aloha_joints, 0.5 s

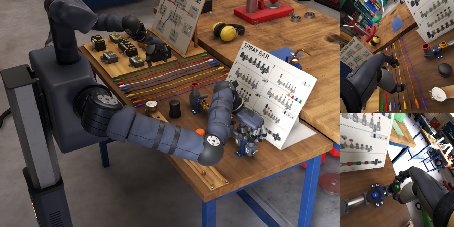R joints 64 33 -69 91 31 -99 92, 617 -217 951, 0 0 -100, 72 -69 0, 24, tips 11 26 124, 25 66 125, 6 65 125, -10 43 56, -22 41 51. L joints 93 76 -91 124 60 -73 63, 496 327 1062, 0 0 -100, -98 -18 0, 60, tips 15 -9 124, 24 -84 125, 6 -85 126, -10 -40 66, -21 -39 60. Torso joints 740. Base. Camera -231 -1348 1985, 35 76 -55, 89 -45 -5
[1.631, 1.328, -1.583, 2.168, 1.040, -1.276, 1.103, 0.63, 0.015, -0.009, 0.124, 0.024, -0.084, 0.125, 0.006, -0.085, 0.126, -0.010, -0.040, 0.066, -0.021, -0.039, 0.060, 1.113, 0.578, -1.203, 1.591, 0.541, -1.728, 1.600, 0.25, 0.011, 0.026, 0.124, 0.025, 0.066, 0.125, 0.006, 0.065, 0.125, -0.010, 0.043, 0.056, -0.022, 0.041, 0.051, 0.740, 0.000, 0.000, 0.000]

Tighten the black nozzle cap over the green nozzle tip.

[1.630, 1.327, -1.583, 2.166, 1.040, -1.275, 1.102, 0.63, 0.015, -0.009, 0.124, 0.024, -0.084, 0.125, 0.006, -0.085, 0.125, -0.010, -0.040, 0.066, -0.022, -0.039, 0.059, 1.109, 0.605, -1.202, 1.615, 0.552, -1.668, 1.534, 0.33, 0.012, 0.021, 0.124, 0.025, 0.069, 0.126, 0.006, 0.069, 0.125, -0.010, 0.043, 0.056, -0.022, 0.041, 0.051, 0.740, 0.000, 0.000, 0.000]
